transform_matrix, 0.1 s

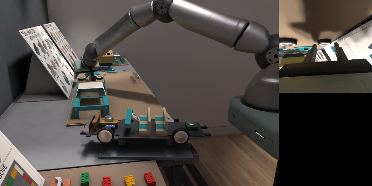R 650 -565 32, 30 -73 -61, 93 38 0, 48. Base. Camera 581 687 323, -17 -94 -30, -98 17 0
matrix: -0.230 0.925 0.302 0.650 0.569 0.379 -0.729 -0.565 -0.789 0.004 -0.614 0.032; gripper: 0.048
base: 0.000 0.000 0.000

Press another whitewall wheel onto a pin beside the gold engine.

matrix: -0.232 0.925 0.302 0.650 0.568 0.381 -0.729 -0.565 -0.789 0.002 -0.614 0.026
